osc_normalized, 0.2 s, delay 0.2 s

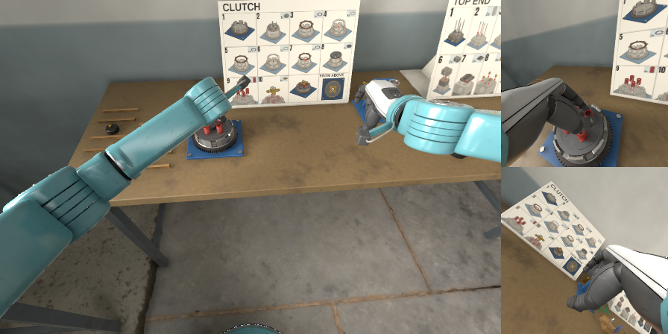R 584 -294 942, 45 -5 -89, 89 -5 45, 39, tips 15 9 125, 15 84 125, 6 43 74. L 677 50 869, 34 -33 -88, -70 -71 0, 3, tips 17 -35 124, 16 -61 125, 7 -44 63. Base. Camera 164 -5 1302, 61 -4 -79, -7 -100 0

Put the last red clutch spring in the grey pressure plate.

[0.000, 0.000, 0.000, 0.000, 0.000, 0.000, 0.17, 0.000, 0.000, 0.000, 0.000, 0.000, 0.000, 0.000, 0.000, 0.000, -0.001, 0.000, 0.012, 0.000, 0.000, 0.000, 0.90, 0.000, 0.013, 0.003, -0.002, -0.019, 0.004, 0.000, 0.000, 0.000, 0.000, 0.000, 0.000]
